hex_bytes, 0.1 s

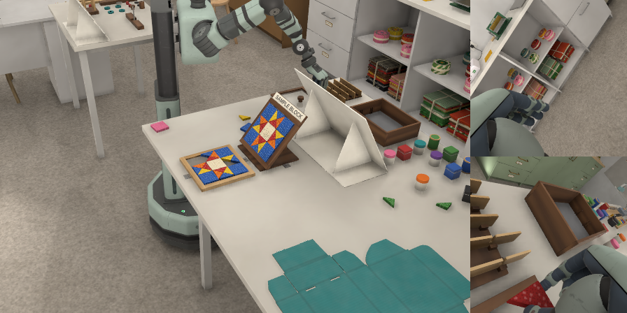R 368 998 1934, 6 100 6, 76 -1 -65, 11, tips 12 23 104, 13 54 105, 5 37 56, -8 35 50. L 167 879 2571, -1 100 0, -95 -1 -32, 81, tips 13 10 103, 18 -89 104, 3 -89 105, -11 -90 102. Base. Camera 1929, 0 57 82, 100 0 0

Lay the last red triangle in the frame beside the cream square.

82C7467DF81F7C264AFFF800800800800800800800800800800800800800800800800800800000800800800800800800800800800800800800800800800
